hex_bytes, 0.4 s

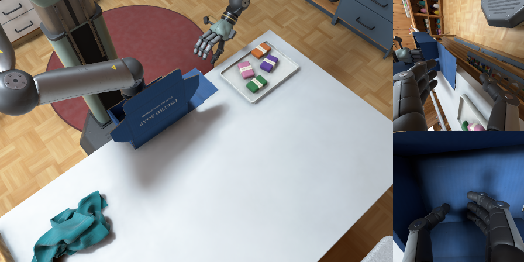R -219 1000 577, 0 100 0, 79 0 62, 33, tips 0 -26 145, 23 25 147, 0 24 147, -23 24 146. L 1 988 858, -53 56 -64, 45 82 35, 85, tips 0 52 145, 23 -51 147, 0 -51 147, -23 -51 147. Base. Camera 1841, -4 88 48, 100 4 0

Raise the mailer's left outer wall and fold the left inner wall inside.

7FC800802800800800B63800800800800800800800800800800800800828A708AA80080080035B80085B8018007A080180079F80180079F801800800800
